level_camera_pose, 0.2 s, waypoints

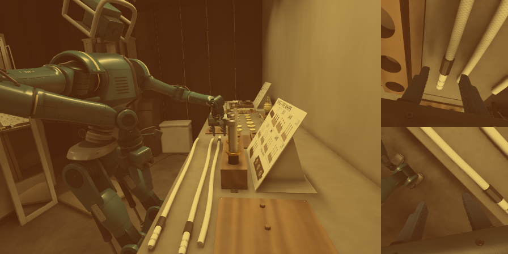R -165 305 610, 11 99 12, 73 0 -68, 55. L 145 336 1232, 7 92 39, -98 0 18, 48. Base. Camera 388, -2 23 97, 100 7 0
R459576403511599512573500432055 L536584558507592539402500518048 B500500500

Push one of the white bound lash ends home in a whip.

L535590560507592539402500518034
